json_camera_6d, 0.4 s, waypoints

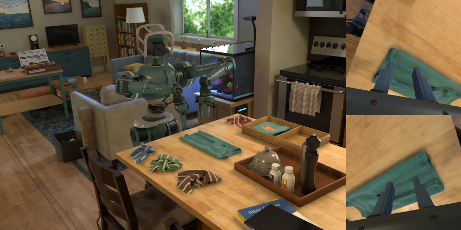R 66 47 2008, 22 92 31, -27 -25 93, 36. L 196 -1 2141, -2 98 18, 82 12 -56, 36. Base. Camera 843, -5 -94 -33
{"right": {"position": [0.066, 0.047, 2.008], "rotation": [-0.938, 0.285, -0.195, -0.270, -0.252, 0.929], "gripper": 0.036}, "left": {"position": [0.196, -0.001, 2.141], "rotation": [0.568, -0.143, 0.811, 0.823, 0.117, -0.556], "gripper": 0.036}, "base": [0.000, 0.000, 0.000]}

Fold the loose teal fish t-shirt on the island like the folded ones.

{"right": {"position": [0.055, 0.102, 2.078], "rotation": [-0.807, 0.329, -0.490, -0.557, -0.146, 0.818], "gripper": 0.036}, "left": {"position": [0.168, 0.073, 2.159], "rotation": [0.803, -0.115, 0.584, 0.595, 0.133, -0.793], "gripper": 0.036}, "base": [0.000, 0.000, 0.000]}
